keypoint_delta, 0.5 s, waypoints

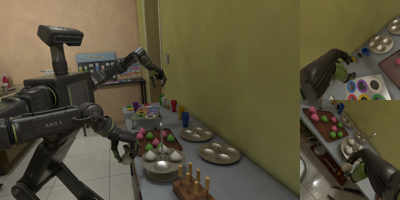R -112 368 608, 0 100 0, 86 0 51, 30, tips 15 24 124, 24 69 125, 6 70 125, -10 40 63, -21 39 57. L 39 210 1158, 0 100 -1, -99 0 -11, 35, tips 15 -22 124, 24 -71 125, 6 -72 126, -10 -41 66, -21 -39 59. Base. Camera 479, -2 25 97, 100 7 0

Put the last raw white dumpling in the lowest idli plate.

R602500497513501509489501491t501503500i500498500m500499501r500500500l500500500 L501501500505499501496499500t501500500i500500500m500500500r500500499l500500499 B500500500
